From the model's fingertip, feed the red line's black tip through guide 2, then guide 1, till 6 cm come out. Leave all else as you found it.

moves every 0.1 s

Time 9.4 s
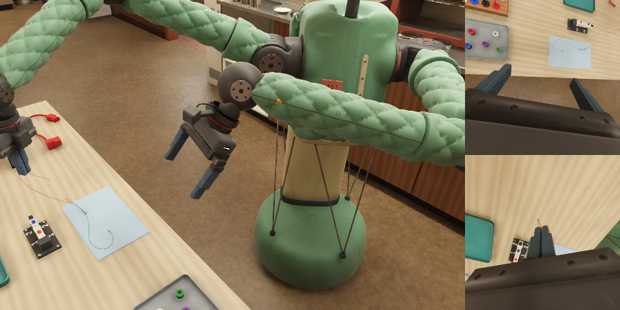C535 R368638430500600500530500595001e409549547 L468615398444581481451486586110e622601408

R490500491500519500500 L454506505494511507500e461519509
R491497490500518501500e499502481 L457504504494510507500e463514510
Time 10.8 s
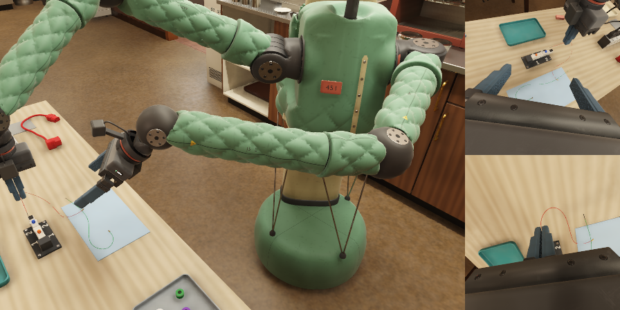C535 R369648419500600500580500560001e412547531 L419625403422562494492500600110e585614423

L501497501
hold
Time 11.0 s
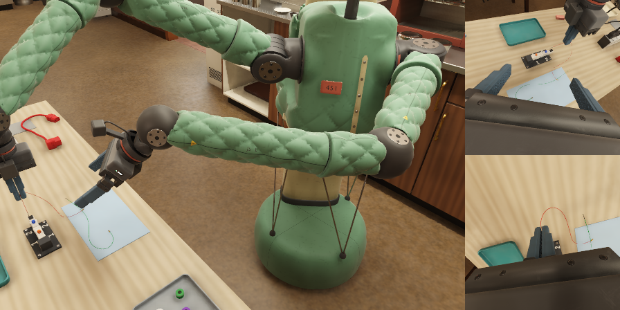C535 R369648419500600500580500560001e412547531 L418625403422562494492500600110e585614423

hold
hold
L502496502
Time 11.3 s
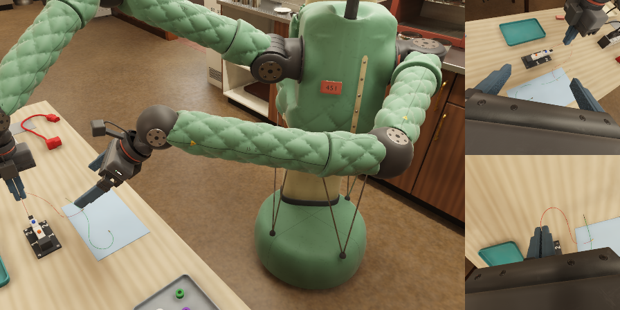C535 R369648419500600500580500560001e412547531 L418625403422562494492500600110e585614423

hold
hold
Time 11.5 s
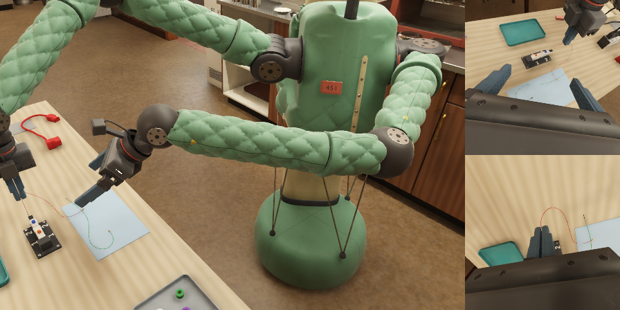C535 R369648419500600500580500560001e412547531 L419624403422562494492500600110e585614423

hold
R501499500500499500500
R502500499500498500500
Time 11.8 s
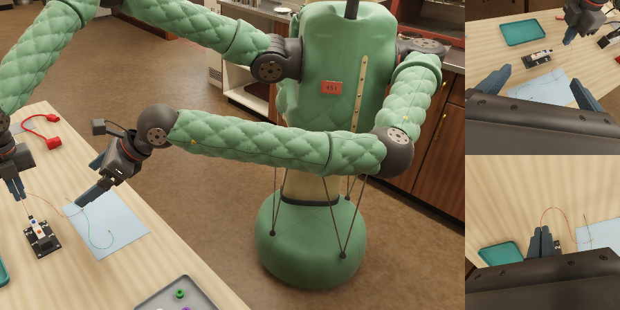C535 R369648419500600500580500560001e412547531 L419624404422562494492500600110e585614423

R503501498500497500500
R504502498500497500500
